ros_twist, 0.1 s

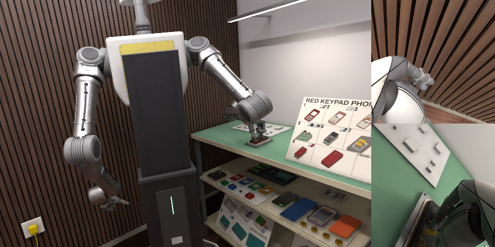R 99 -549 880, -23 -5 -97, 32 -95 -3, 2, tips 17 37 122, 19 62 123, 7 47 75, -11 44 67. L 168 250 623, 36 -67 -65, -63 -69 36, 104, tips 9 10 133, 25 -112 135, 6 -113 135, -11 -113 131. Base. Camera -1014 68 1319, 95 -18 -25, -22 -97 -11

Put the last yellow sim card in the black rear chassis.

right_twist: {linear: {x: -0.012, y: 0.001, z: 0.000}, angular: {x: -0.22, y: -0.01, z: -0.01}}
right_gripper: {position: 0.000}
right_thumb: {thumb_x: 0.000, thumb_y: 0.000, thumb_z: 0.000}
right_index: {index_x: 0.000, index_y: 0.000, index_z: 0.000}
right_middle: {middle_x: 0.000, middle_y: 0.000, middle_z: 0.000}
right_ring: {ring_x: 0.000, ring_y: 0.000, ring_z: 0.000}
left_twist: {linear: {x: 0.000, y: 0.000, z: 0.000}, angular: {x: 0.00, y: 0.00, z: 0.00}}
left_gripper: {position: 0.104}
left_thumb: {thumb_x: 0.000, thumb_y: 0.000, thumb_z: 0.000}
left_index: {index_x: 0.000, index_y: 0.000, index_z: 0.000}
left_middle: {middle_x: 0.000, middle_y: 0.000, middle_z: 0.000}
left_ring: {ring_x: 0.000, ring_y: 0.000, ring_z: 0.000}
cmd_vel: {linear: {x: 0.000, y: 0.000}, angular: {z: 0.00}}
